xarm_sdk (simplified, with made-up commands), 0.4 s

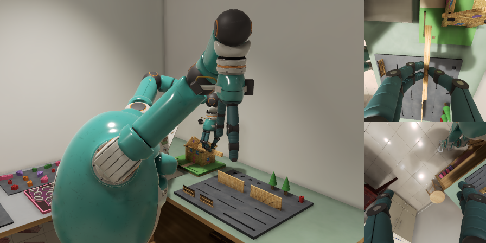R 307 -437 525, 0 0 -100, 0 100 0, 126, tips 0 -75 146, 12 74 147, -12 74 147. L 349 496 161, -4 -4 -100, 77 63 -6, 5, tips 0 13 145, 12 -9 146, -12 -9 146. Base. Camera 200 -1184 789, 1 96 -28, 100 -1 0
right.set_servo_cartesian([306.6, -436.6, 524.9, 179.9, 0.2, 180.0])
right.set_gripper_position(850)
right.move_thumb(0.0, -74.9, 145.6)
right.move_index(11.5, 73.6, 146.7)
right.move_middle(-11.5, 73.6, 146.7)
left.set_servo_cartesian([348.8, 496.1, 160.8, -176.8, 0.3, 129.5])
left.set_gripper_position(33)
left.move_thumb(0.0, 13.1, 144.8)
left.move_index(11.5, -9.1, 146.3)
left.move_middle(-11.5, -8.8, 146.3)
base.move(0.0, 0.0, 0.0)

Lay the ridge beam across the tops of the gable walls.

right.set_servo_cartesian([306.7, -436.6, 524.9, 179.9, 0.2, 180.0])
left.set_servo_cartesian([328.7, 603.4, 184.1, -177.0, 0.1, 129.4])
left.set_gripper_position(0)
left.move_thumb(0.0, 1.8, 139.7)
left.move_index(11.5, 0.7, 142.4)
left.move_middle(-11.5, 0.0, 142.4)
base.move(0.1, 0.0, 0.0)
